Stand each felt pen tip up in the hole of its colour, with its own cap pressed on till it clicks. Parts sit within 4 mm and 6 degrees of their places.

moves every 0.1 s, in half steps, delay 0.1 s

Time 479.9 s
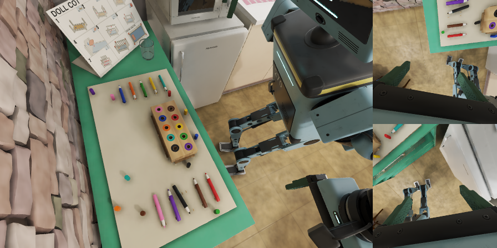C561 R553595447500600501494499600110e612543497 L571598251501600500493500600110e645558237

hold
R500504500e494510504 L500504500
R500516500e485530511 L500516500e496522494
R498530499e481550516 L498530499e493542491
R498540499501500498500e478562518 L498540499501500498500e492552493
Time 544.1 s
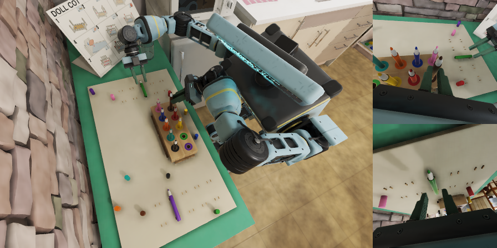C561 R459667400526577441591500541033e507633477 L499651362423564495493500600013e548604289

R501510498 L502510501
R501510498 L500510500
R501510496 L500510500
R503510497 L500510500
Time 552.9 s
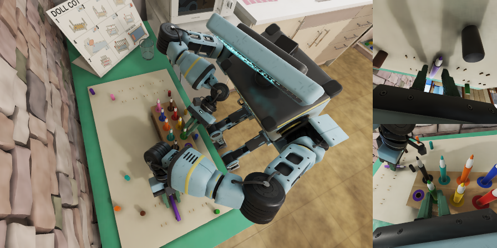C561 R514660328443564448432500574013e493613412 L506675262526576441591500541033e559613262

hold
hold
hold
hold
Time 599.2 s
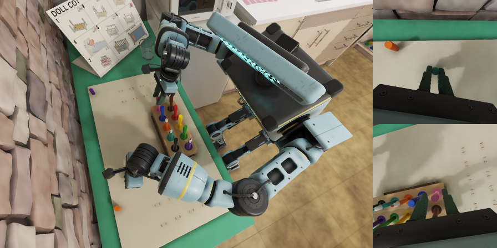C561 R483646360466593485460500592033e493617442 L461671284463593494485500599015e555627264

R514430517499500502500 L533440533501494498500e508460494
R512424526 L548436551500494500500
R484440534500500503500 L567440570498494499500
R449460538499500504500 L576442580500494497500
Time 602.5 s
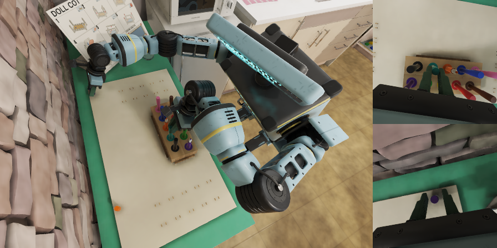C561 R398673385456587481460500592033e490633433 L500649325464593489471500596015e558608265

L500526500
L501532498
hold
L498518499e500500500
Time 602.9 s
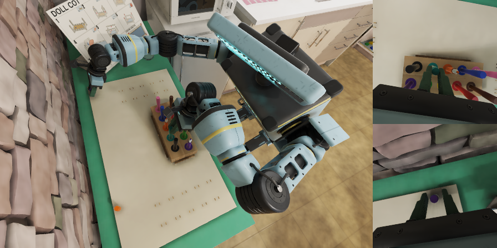C561 R399673385455587481460500592033e490634433 L500650325462592489471500596015e558609265

L498504499
L498502499
hold
L500502500
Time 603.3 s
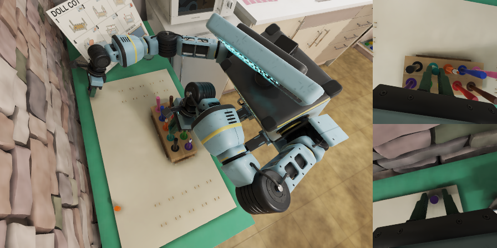C561 R398674385456587481460500592033e490634433 L500650325464593489471500596015e558608265

hold
R500500500500500500467 L500502500500500500518
hold
hold
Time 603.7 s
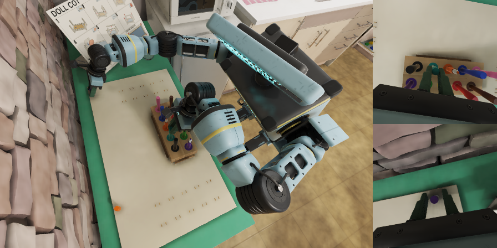C561 R398674385455587481460500592031e490634433 L500650325464593489471500596016e558608265

hold
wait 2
L500498500
R500492500 L500490500
R501480498 L502480501
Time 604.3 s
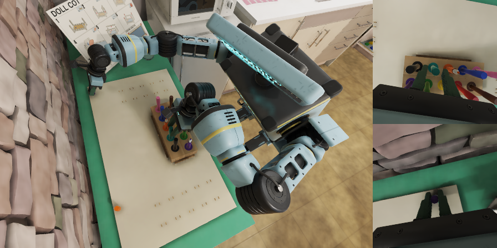C561 R398674385455587481460500592015e490634433 L500650325464593489471500596033e558608265

R507464495 L510462503
R517452489500498500500 L519446503499502502500
R538444477500494500500 L521442494
R559442464500492500500e506474534 L515450479500504503500
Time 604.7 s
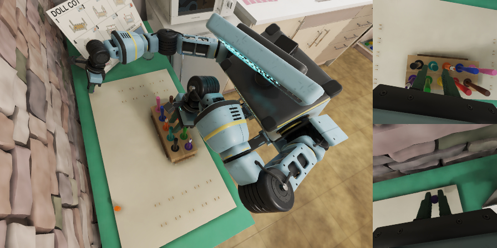C561 R400667384455587480459500591015e490631434 L502642325463592489472500596033e559605265

R580448452500492500500e507474538 L494466451499504504500
R595452444498492499500 L473480427499504504500
R601454439500492497500 L450494408500504503500
R601454439501492498500 L435502398499506504500e524524463
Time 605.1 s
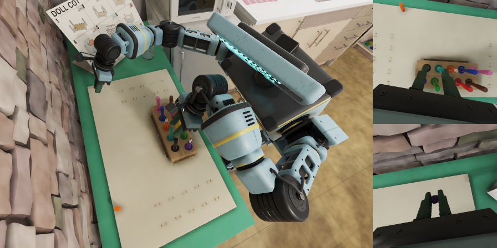C561 R417655374456587477454500589015e491626442 L501634316461591490474500597033e565603260

R598456439501492498500 L430516394e516526472
R598456439498492499500 L429528398499504504500e512528476
R600456438498490499500 L427542407498504506500
R600458438500490500500e501466474 L429554411498504506500
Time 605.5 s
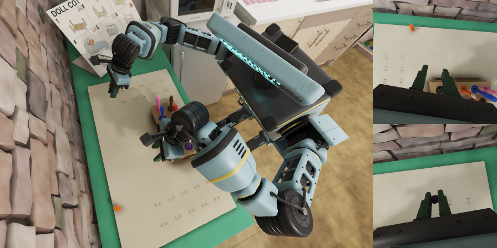C561 R439645361458587475449500586015e492621442 L486637293459591491478500598033e568609253

R603466437501492498500e500468466 L428562415499504504500
R605474437501492498500e499476457 L428564415499504504500
R603484437500492500500e499484455 L428564418498506506500
R603492437498492499500e500484453 L432564422499506507500
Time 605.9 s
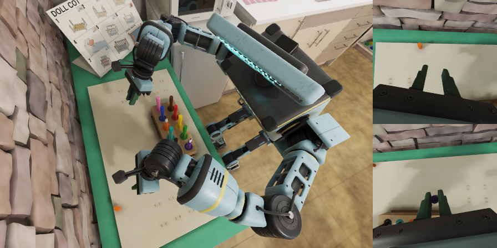C561 R462637347460587473443500582015e492615435 L471650274456589492481500598033e566617252

R605498437498490499500e502484444 L442562433
R608498434500490500500e505484436 L453554447499502504500
R608502437501492498500e508482431 L470544470
R610498435500492500500 L485522487
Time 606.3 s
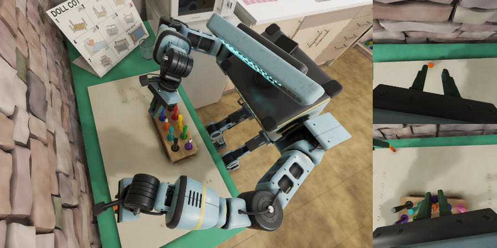C561 R482637335461587470439500579015e492612422 L459662260453588493484500599033e561625256

R607502436500492500500 L494512498
R600502440498492499500 L497500500
R581510453498492499500
R559514464500494500500
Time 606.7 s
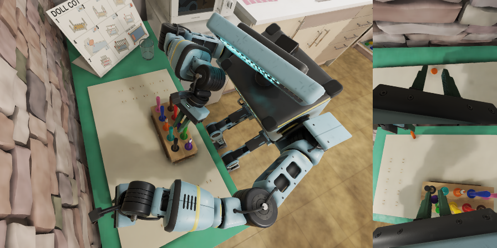C561 R508637320464587468434500575015e496608405 L456666257452588493485500599033e559627258

R535516477500496500500
R516514490e505500488
R504510498e500500500
Re500500500
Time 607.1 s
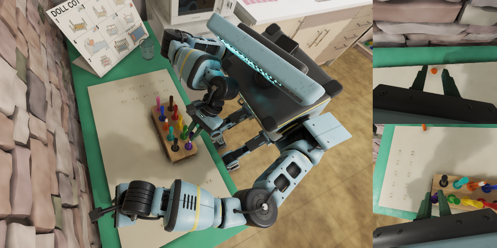C561 R517640314464587467431500573015e499608398 L456666257452588493485500599033e559627258

hold
R500500500
L500502500
R500504500 L500506500
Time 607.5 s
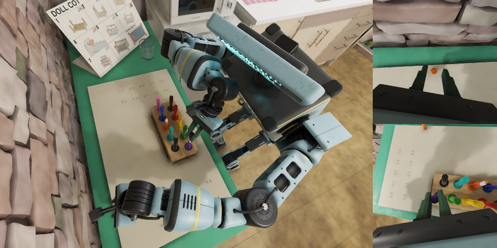C561 R517641314465587467431500573015e499608398 L456666257452588493485500599033e559627258

R500510500 L500512500
R500516500 L500522500
R500522500 L500530500
R500528500 L500530500
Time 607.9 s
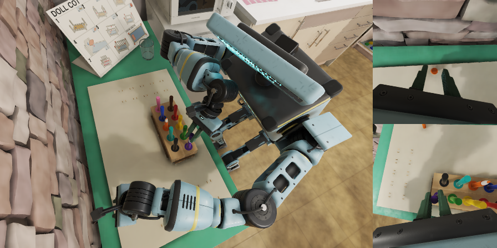C561 R517643314465587467431500573015e498609398 L456670257452588493485500599033e560628257

R500528500 L502524501
R500526500 L502518501
R500524500 L500512500
R499524502 L498506499
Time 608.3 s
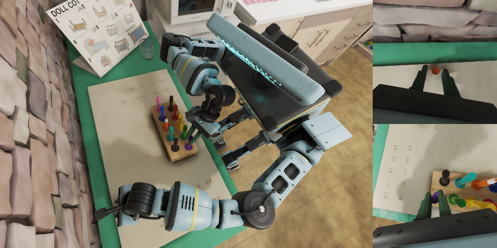C561 R517649314465587467431500573015e497612398 L457675257452588493485500599033e560631257

R499526502
R500528500
R498530499
R498518499
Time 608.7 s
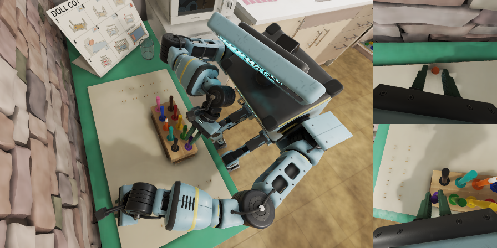C561 R518650315464586465431500573015e497614398 L457675257452587493485500599033e560632257

R497504500e503494500 L498502499
R497500497
hold
hold
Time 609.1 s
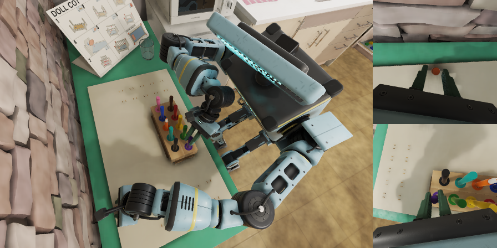C561 R517650314465587467431500573015e497612398 L457675257452588493485500599033e560631257

hold
R500500500500500500518 L500500500500500500467
hold
hold
hold
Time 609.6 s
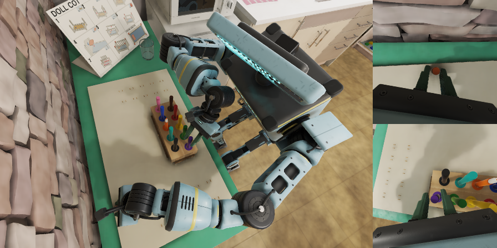C561 R517650314465587467431500573033e497612398 L457675257452588493485500599016e560631257

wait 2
L500498500
R500492500 L500492500
R502480501 L500480503
R509466508500502500500 L504462511
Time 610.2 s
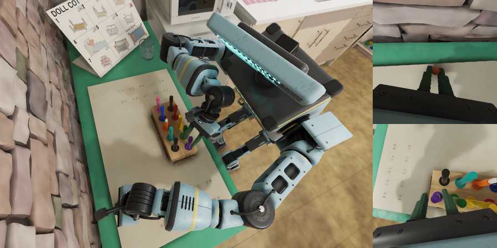C561 R517649314465587467431500573033e497612398 L457674257452588493485500599015e560631257

R517460520 L512448523
R522464539501502498500 L522446545
R516474561501504498500 L533448570e514468486
R498488582501506498500e484492565 L545454593e516466487
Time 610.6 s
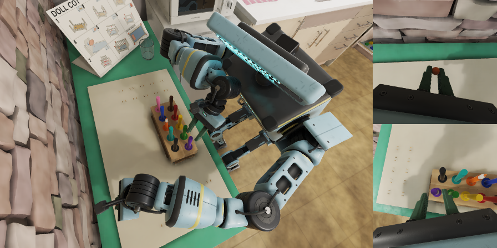C561 R521641319465588467432500574033e498608400 L459664263452587493485500599015e561627255

R476496600501506498500e478500591 L552460606e512470492
R455498612501506498500e477512614 L552462612501498498500e503472503
R442502616503506497500e484524628 L552464612e496470515
R437502615503506497500e494526631 L550464611
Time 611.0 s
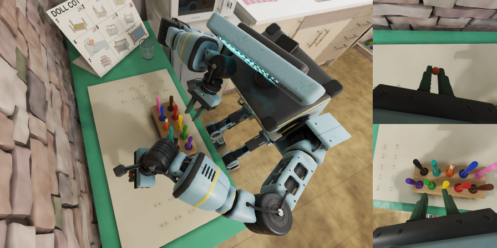C561 R518639337464588469435500576033e494608419 L468656281452587492484500599015e564620254

R437504612503506497500 L552464609
R431504609 L552462612500498500500
R424504609504504498500 L554464613
R421504603504506498500 L552464612
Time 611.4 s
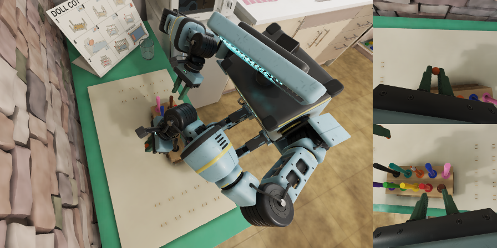C561 R502640364465589471438501579033e494616448 L481647309452587492483500598015e561613259

R420504598503508497500 L548468604
R419504596501506498500e548522592 L541480587501498498500e480470549
R419504596503506500500e549518581 L533494567
R425504589503506500500e544514563 L519504540
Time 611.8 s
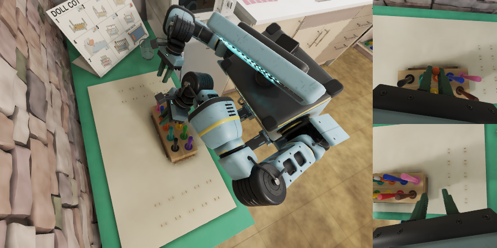C561 R484641387465590474442501581033e504622472 L491640331452587491482500598015e556606270

R434504575501504498500e537514547 L509508518
R453502552
R474502531502502501500
R490500512502502501500
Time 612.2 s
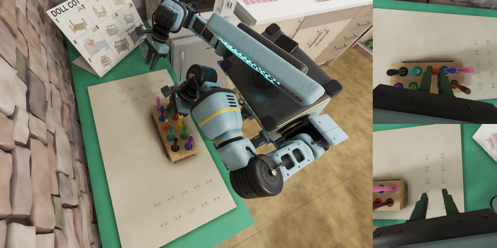C561 R470642403465591476444501583033e511625482 L494641337452587491481500598015e554605273

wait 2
R500500500
hold
L500502500
L500506500
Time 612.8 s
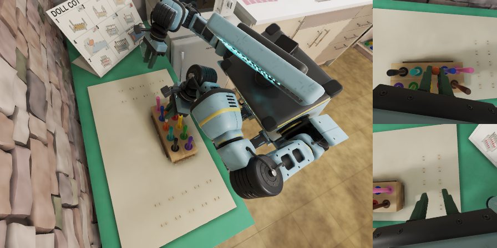C561 R469642405465591477445500583033e512626483 L494641337452587491481500598015e554605273

L500514500
L500520500
L500526500
L500528500
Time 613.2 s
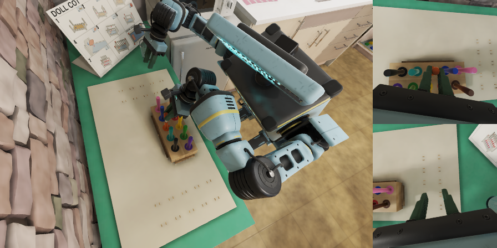C561 R469642405465591477445500583033e512626483 L494645337452587491481500598015e554607273

L500528500
L500526500
L500524500
L500524500
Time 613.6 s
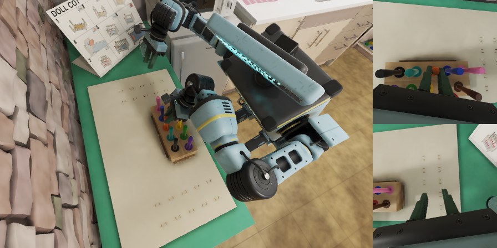C561 R469642405465591477445500583033e512626483 L494650337452587491481499598015e553610272

L500530500
L497534500
L497526500
L496510499
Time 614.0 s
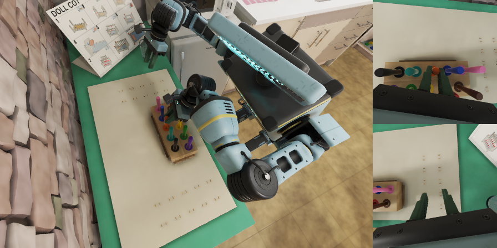C561 R469641405464590477445500583033e512626483 L494650337450586491481500598015e553610272

L496504499500500494500
L498502499
hold
hold
L500502500500500500518
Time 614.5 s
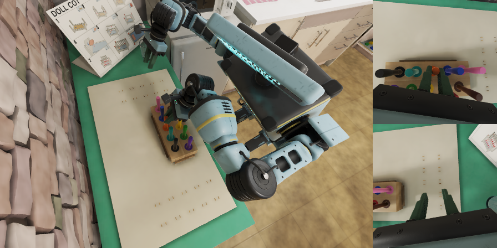C561 R469642405465591477445500583033e512626483 L494650337452587491481500598015e553610272

hold
hold
hold
hold
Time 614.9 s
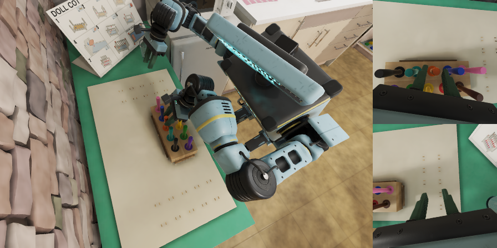C561 R469642405465591477445500583033e512626483 L494650337452587491481500598033e553611272

hold
L500494500e503492500
L500486500e503486503
L504474501e504484501
L516460503e507478501
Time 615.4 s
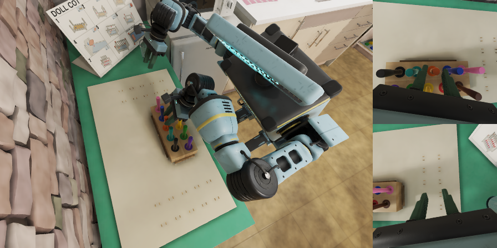C561 R469642405465591477445500583033e512626483 L494650337452587491481500598033e553609272

L533454499e514474493
L550452490e523470482
L553452474
L543456455
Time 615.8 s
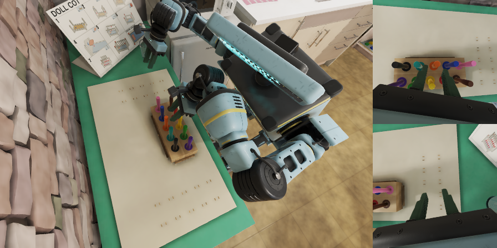C561 R469642405465591477445500583033e512625483 L501639336452587491481500598033e556603270

L518460445
L489468441
L473478451
L472490468
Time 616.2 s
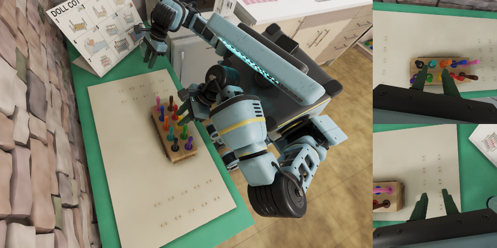C561 R469641405465591477445500583033e512626483 L505630325452587491481500598033e563601262

L480496486
L491500495
hold
hold
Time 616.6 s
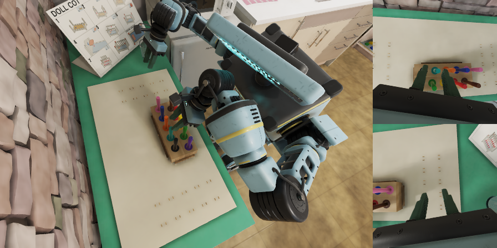C561 R469642405465591477445500583033e512626483 L501629321452588491481500598033e564602261

hold
hold
hold
hold
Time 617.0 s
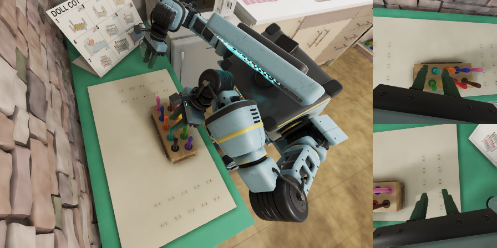C561 R469642405465591477445500583033e512626483 L501629321452587491481500598033e564602261

hold
hold
hold
hold
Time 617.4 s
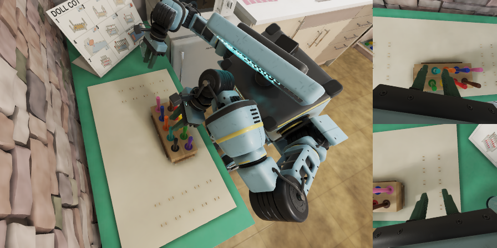C561 R469642405465591477445500583033e512626483 L501629321452587491481500598033e564602261

done
